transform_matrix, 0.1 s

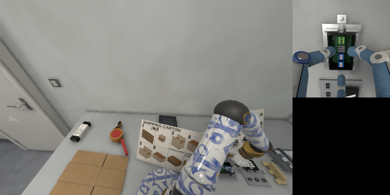R 205 -391 924, 3 16 -99, 77 -63 -8, 53, tips 0 -21 147, 18 11 146, -53 31 146. Base. Camera 27 140 1631, 80 -10 -60, -13 -99 0
matrix: 0.634 0.773 0.026 0.205 0.761 -0.630 0.156 -0.391 0.137 -0.079 -0.987 0.924; gripper: 0.053; thumb: 0.000 -0.021 0.147; index: 0.018 0.011 0.146; middle: -0.053 0.031 0.146
base: 0.000 0.000 0.000

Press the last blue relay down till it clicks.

matrix: 0.639 0.768 0.035 0.209 0.746 -0.631 0.215 -0.372 0.187 -0.111 -0.976 0.924
